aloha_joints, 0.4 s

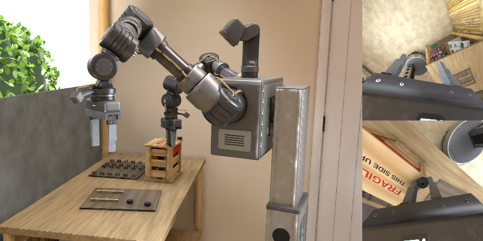R joints 115 33 -125 111 -64 12 -79, 500 -266 205, 0 0 -100, -89 46 0, 28. L joints 133 12 86 112 65 36 19, 279 611 383, -1 0 -100, 89 -46 -1, 80. Torso joints 777. Base. Camera -362 1524 618, 41 -90 -15, -91 -41 2
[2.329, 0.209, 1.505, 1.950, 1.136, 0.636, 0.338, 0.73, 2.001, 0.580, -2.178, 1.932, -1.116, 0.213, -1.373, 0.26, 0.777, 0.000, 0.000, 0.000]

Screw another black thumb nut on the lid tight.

[2.329, 0.209, 1.505, 1.950, 1.136, 0.635, 0.338, 0.73, 1.961, 0.601, -2.109, 1.925, -1.174, 0.200, -0.544, 0.00, 0.777, 0.000, 0.000, 0.000]
